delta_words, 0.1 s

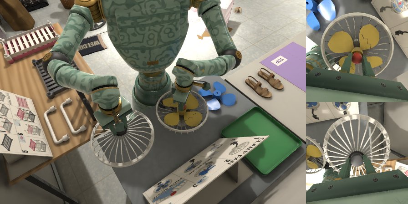R -162 627 368, 0 100 -1, -79 0 -61, 36. L 79 715 523, 1 100 1, -39 1 -92, 29. Base. Camera 875, -5 79 61, 100 7 0

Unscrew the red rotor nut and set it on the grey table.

R near 1 close 10 L left 1 up 1 near 2 tipnear 1 ccw 10 close 10 B500500500
